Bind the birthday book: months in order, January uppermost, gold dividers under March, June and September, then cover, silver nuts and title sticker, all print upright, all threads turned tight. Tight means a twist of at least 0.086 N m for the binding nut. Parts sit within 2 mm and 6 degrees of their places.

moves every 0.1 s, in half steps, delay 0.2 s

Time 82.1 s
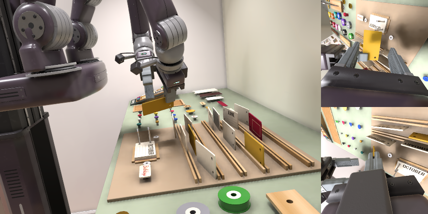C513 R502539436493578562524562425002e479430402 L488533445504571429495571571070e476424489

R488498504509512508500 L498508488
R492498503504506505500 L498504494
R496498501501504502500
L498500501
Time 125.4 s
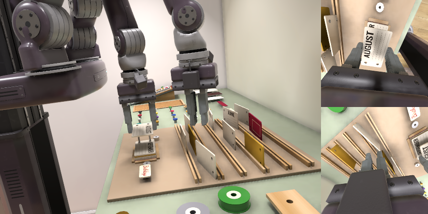C513 R518545389500600500406500533014e487425395 L483553413500600500400500493055e463436443

hold
L497502500
L496508498
L497518500499500498500
L498526501
L497534502
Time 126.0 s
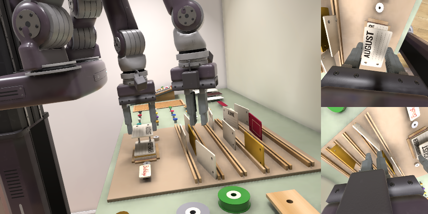C513 R518545389500600500406500533014e487425395 L483554413500600500400500493055e463436442

L497538502
L497532502
L498522501
L498510501
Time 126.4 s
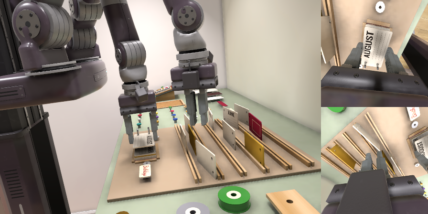C513 R518545389500600500406500533014e487425395 L483562413500600500400500493055e464442440

L498502501500500500510
hold
hold
hold
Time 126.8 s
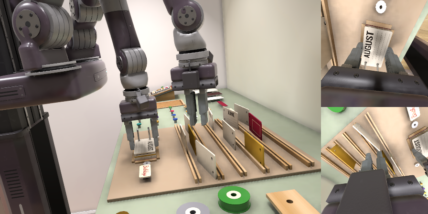C513 R518545389500600500406500533014e487425395 L483565413500600500400500493057e465445439

hold
L498498501500500500492
hold
hold
hold
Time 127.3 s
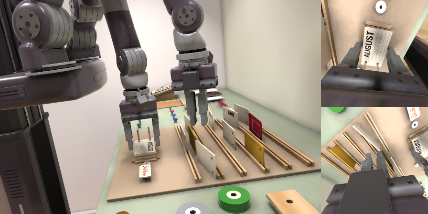C513 R518545389500600500406500533014e487425395 L483565413500600500400500493057e465445439

hold
L497484502
L497466502
L498444504
L499430506498504501513
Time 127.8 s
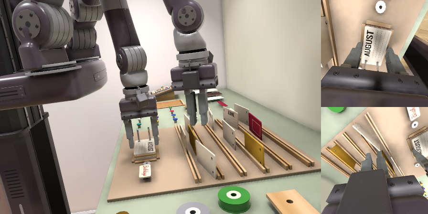C513 R518545389500600500406500533014e487425395 L483563413500600500400500493057e465444439

L500438513495512504500
L502456522492518506500
L505472529488526507500
L506482533485532507500
